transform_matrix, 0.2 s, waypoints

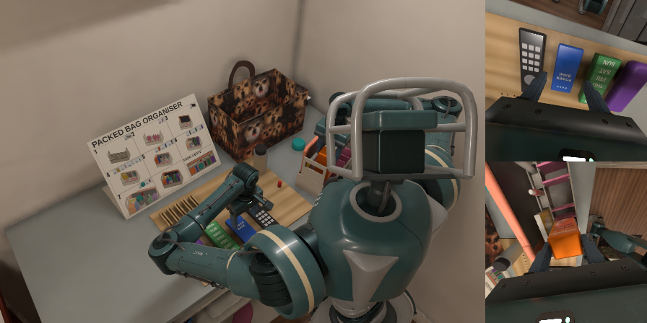R 388 -275 191, 1 1 -100, -95 -30 -2, 55. L 386 70 89, 1 1 -100, -9 100 1, 70. Base. Camera -213 490 1102, 58 -40 -72, -56 -83 1
right matrix: 0.304 -0.952 0.015 0.388 -0.953 -0.304 0.006 -0.275 -0.002 -0.016 -1.000 0.191; gripper: 0.055
left matrix: -0.996 -0.092 0.007 0.386 -0.092 0.996 0.007 0.070 -0.008 0.007 -1.000 0.089; gripper: 0.070
base: 0.000 0.000 0.000

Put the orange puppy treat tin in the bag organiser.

right matrix: 0.304 -0.952 0.015 0.385 -0.953 -0.304 0.007 -0.270 -0.002 -0.016 -1.000 0.188; gripper: 0.046
left matrix: -0.996 -0.092 0.002 0.387 -0.092 0.996 0.000 0.071 -0.002 0.000 -1.000 0.070
